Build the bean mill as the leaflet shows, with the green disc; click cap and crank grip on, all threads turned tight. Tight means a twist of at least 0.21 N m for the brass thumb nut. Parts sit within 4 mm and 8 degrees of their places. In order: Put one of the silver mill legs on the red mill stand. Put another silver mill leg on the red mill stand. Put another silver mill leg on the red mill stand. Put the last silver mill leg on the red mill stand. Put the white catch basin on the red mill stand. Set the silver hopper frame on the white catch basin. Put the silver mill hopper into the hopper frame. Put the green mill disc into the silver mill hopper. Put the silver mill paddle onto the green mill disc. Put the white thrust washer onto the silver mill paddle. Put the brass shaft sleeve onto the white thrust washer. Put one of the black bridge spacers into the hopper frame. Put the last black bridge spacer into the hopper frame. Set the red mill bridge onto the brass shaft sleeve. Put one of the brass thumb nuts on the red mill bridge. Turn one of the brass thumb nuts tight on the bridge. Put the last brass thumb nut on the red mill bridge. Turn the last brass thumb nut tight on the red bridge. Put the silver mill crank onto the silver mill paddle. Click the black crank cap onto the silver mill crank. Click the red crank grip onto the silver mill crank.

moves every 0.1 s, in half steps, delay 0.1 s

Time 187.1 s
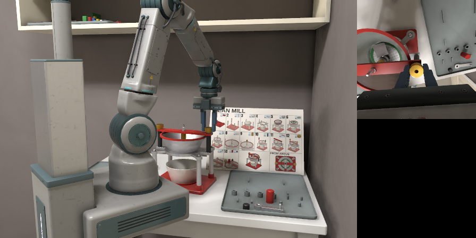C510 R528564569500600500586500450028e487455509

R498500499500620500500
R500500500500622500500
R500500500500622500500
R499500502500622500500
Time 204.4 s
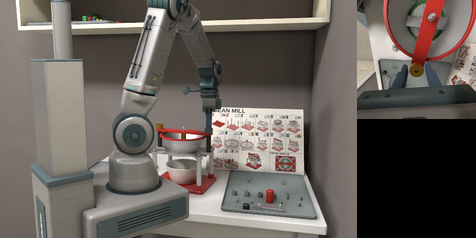C510 R528564569500600500509500600038e492456506

hold
R500500500500502500481
hold
hold
hold
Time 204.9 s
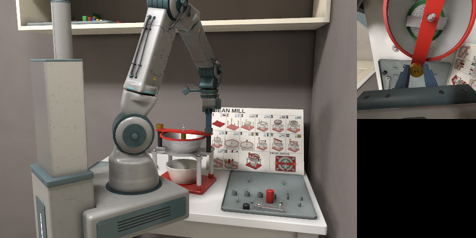C510 R528564569500600500509500600028e492456506

R500500500500524500500
R500500500500568500500
R500500500500606500500
R500500500500620500500
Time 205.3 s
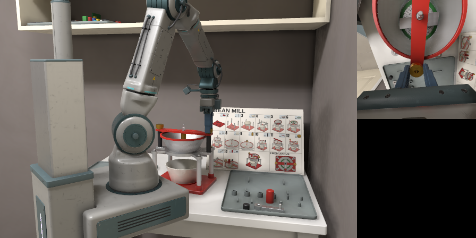C510 R528564569500600500538500593028e491456506

R500500500500622500500
R500500500500620500500
R500500500500620500500
R500500500500620500500
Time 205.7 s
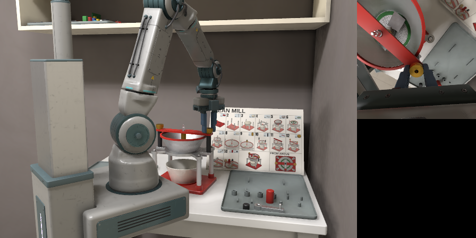C510 R528564569500600500594500534028e489455508

R500500500500622500500
R500500500500622500500
R500500500500622500500
R500500500500620500500
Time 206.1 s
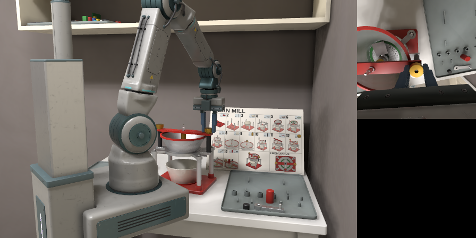C510 R528564569500600500593500463028e487455509

R500500500500620500500
R500500500500622500500
R498498499500610500500
R498498499500590500500
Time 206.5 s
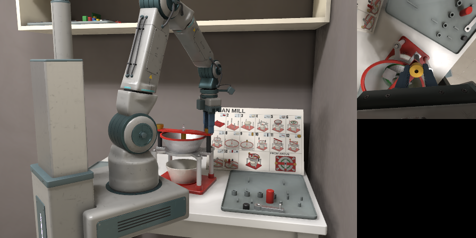C510 R528564569500600500525500403028e486455511

R500498500500572500500
R500500500500566500500
R500500500500566500500
R500498500500566500500
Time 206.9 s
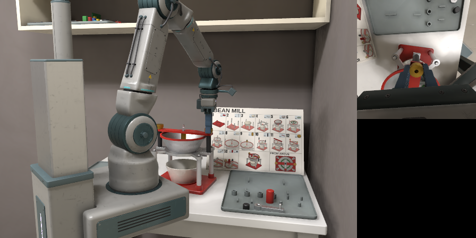C510 R528564569500600500475500403028e485455511

R500498500500566500500
R500498500500566500500
R500500500500558500500
R500500500500486500500
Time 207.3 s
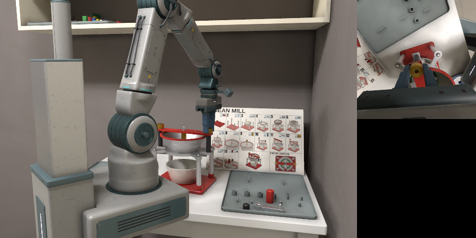C510 R528564569500600500436500423029e484455512

R500500500500464500500
hold
hold
hold
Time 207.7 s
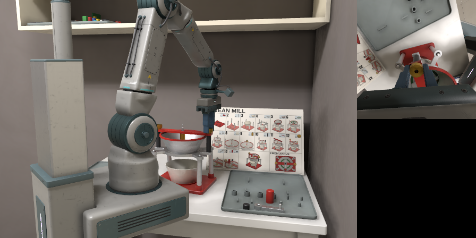C510 R528564569500600500444500417028e484455512

R498500499500498500510
R500500500500498500509
R500500500
hold
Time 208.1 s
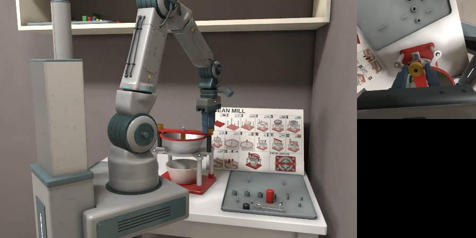C510 R528564569500600500445500417037e484455511

hold
hold
hold
hold
R500476500
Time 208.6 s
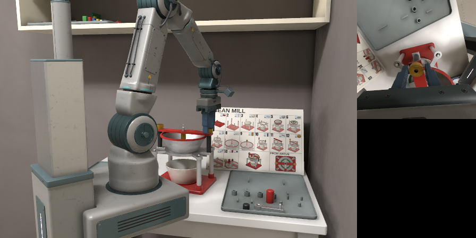C510 R528564569500600500445500416037e484455512

R492452502500498500500
R462446516500488500500
R426458533500476500503
R401476545500468500500
